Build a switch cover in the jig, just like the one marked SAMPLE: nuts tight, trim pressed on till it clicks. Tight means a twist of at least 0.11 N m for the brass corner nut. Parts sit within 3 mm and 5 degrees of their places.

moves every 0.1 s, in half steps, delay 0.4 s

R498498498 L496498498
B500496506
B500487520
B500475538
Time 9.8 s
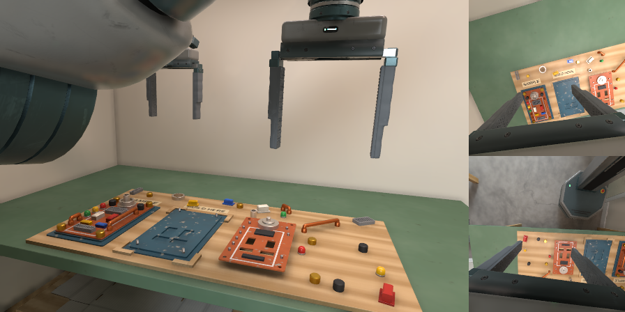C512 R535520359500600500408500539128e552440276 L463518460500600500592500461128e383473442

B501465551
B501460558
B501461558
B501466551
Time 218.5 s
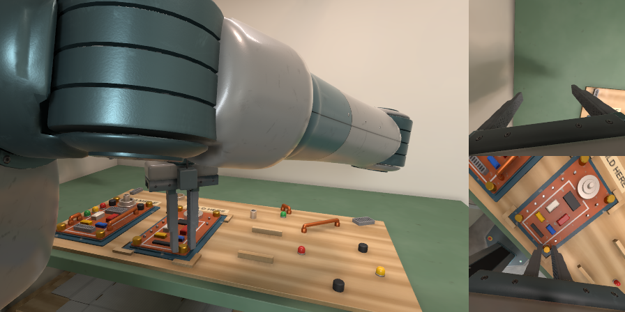C512 R480576389500600500587500550023e562517377 L385557504500600500600500494128e348493426

R500498498500362500500
R500498498500362500500e504484500
R500498498500362500500
R500498498500364500500
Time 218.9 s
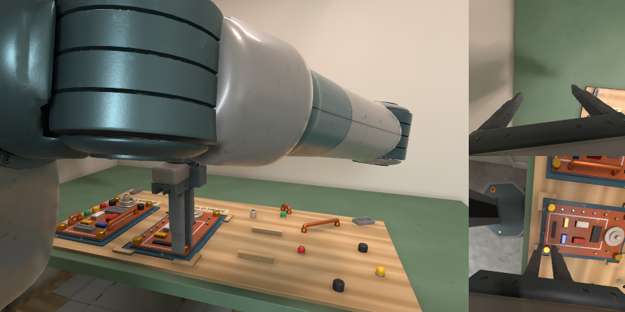C512 R479576389500600500513500599023e563514377 L385557504500600500600500494128e348493426

R500500498500364500500
R500500498500362500500e498484502
R500498498500386500500
R500498498500430500500
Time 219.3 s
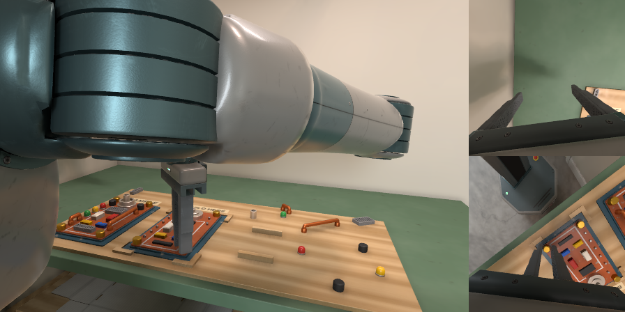C512 R479576389500600500437500578023e563512377 L385557504500600500600500494128e348493426

R500498498
hold
R500498498500498498493
hold
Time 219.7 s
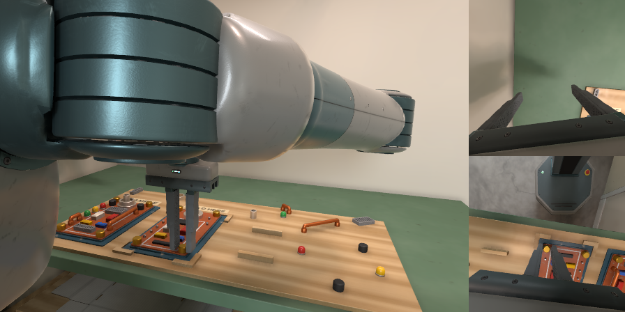C512 R479576389500600500401500515023e563509377 L385557504500600500600500494128e348493426

R498498498500500500493
hold
R498498498500524500493
R498498498500564500500
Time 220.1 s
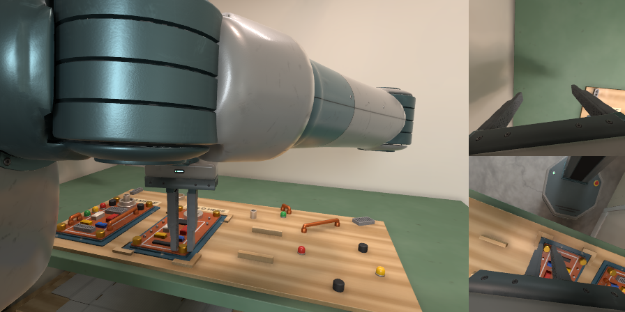C512 R480576389500600500400500508018e563509378 L385557504500600500600500494128e348493426

R498498498500602500500
R498498498500622500500
R498498498500630500500
R498498498500632500500e500510498
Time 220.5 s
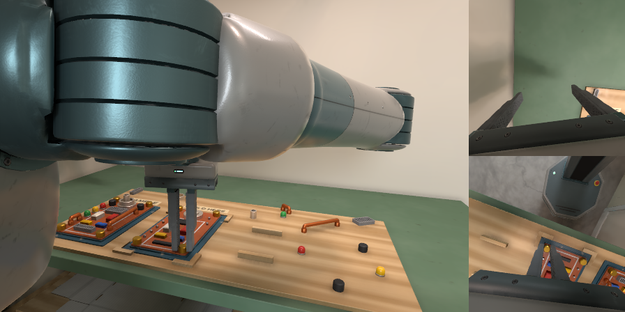C512 R480576389500600500401500515017e563510378 L385557504500600500600500494128e348493426

R498498498500632500500
R498498498500632500500
R498498498502632500500
R498498498502632500500
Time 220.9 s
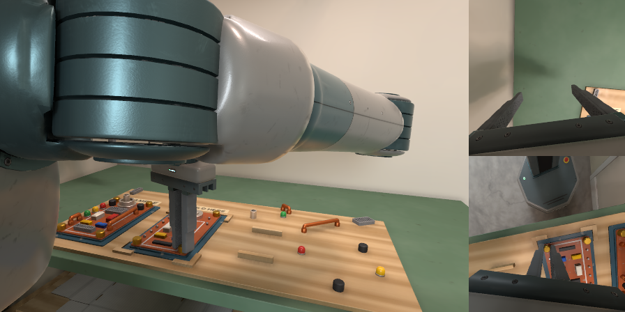C512 R480576388500600500434500575017e563512377 L385557504500600500600500494128e348493426

R498498500502632500500e502512498
R498498500502632500500
R498498500502632500500
R498498500502632500500
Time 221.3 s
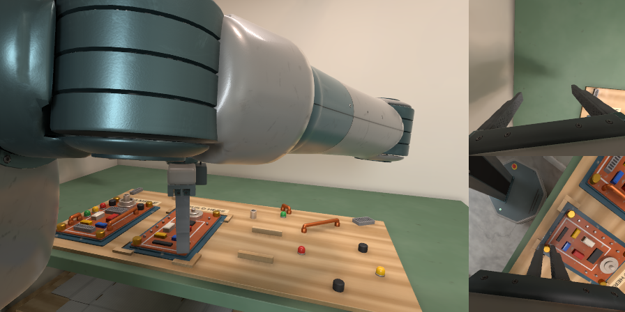C512 R480576388500600500506500600017e563515377 L385557504500600500600500494128e348493426

R498498500502632500500e502510498
R498498500502632500500
R498498500502632500500
R498498500502632500500
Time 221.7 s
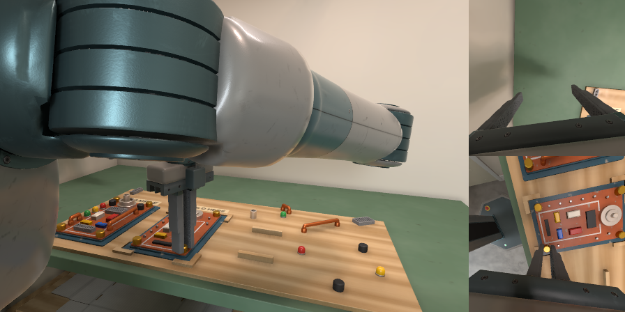C512 R480576388500600500568500574017e563516377 L385557503500600500600500494128e348493426

R498498500502630500500
R498498500500630500500e500510498
R498498500500632500500
R498498498500632500500
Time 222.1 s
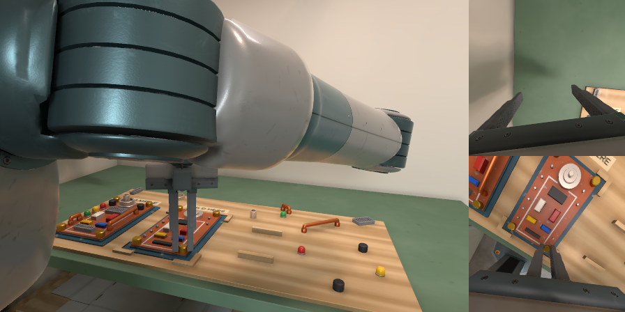C512 R480576388500600500600500495017e562519376 L385557504500600500600500494128e348493426

R498498498500610500500
R498498498500568500500
R498498500500532500500
hold
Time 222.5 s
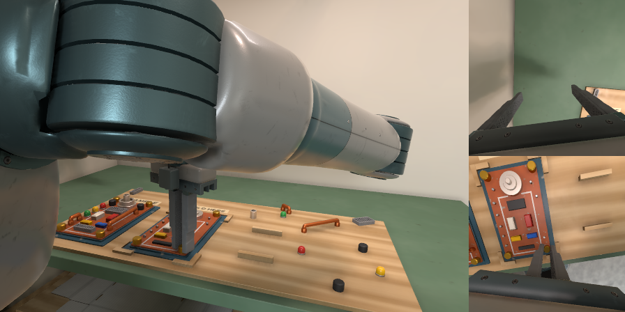C512 R480576388500600500568500427017e562521376 L385557504500600500600500494128e348493426

hold
hold
R498498500502518500500
R498498500502532500500
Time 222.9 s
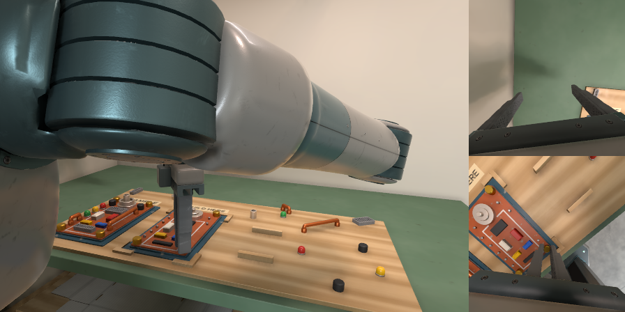C512 R480576388500600500536500407017e562522376 L385557504500600500600500494128e348493426

R498498500502530500500
R498498500500518500500
hold
hold
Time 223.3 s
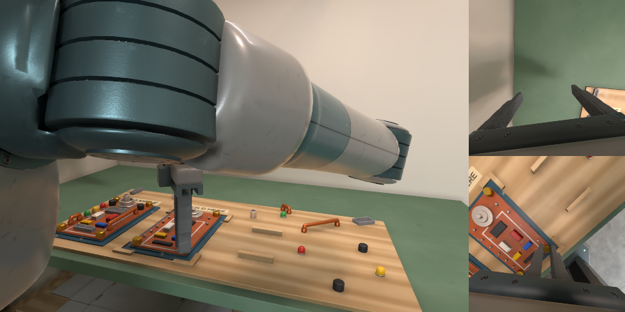C512 R480576388500600500530500405017e562523376 L385557504500600500600500494128e348493426

hold
R498498500502500500515
R498498500502500500507
hold
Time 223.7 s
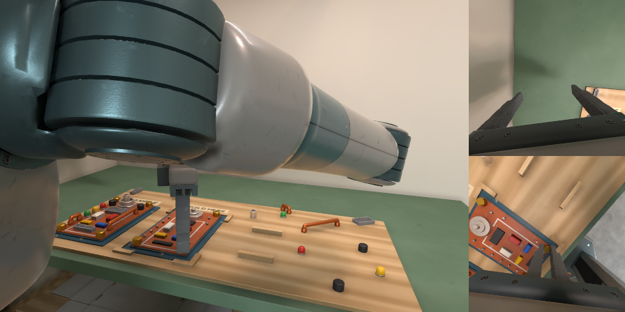C512 R480576388500600500520500402017e562523376 L385557504500600500600500494128e348493426

R500498496
R500494496
R500478496
R500458502
